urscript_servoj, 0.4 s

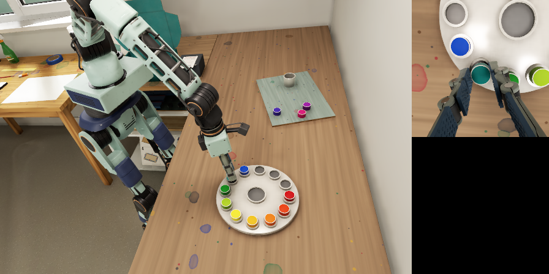R joints 26 51 20 92 -17 34 -40, 590 -87 67, 12 8 -99, 63 -77 1, 28. Torso joints 417. Base. Camera 929 -554 745, -49 56 -67, 83 52 -17
servoj([0.4503, 0.8981, 0.3461, 1.6120, -0.2921, 0.5849, -0.6899])
rq_move(203)
set_torso([0.417])
set_base([0.000, 0.000, 0.0000])

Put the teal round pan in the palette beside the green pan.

servoj([0.4444, 0.9181, 0.3385, 1.6094, -0.2968, 0.5664, -0.6873])
rq_move(220)
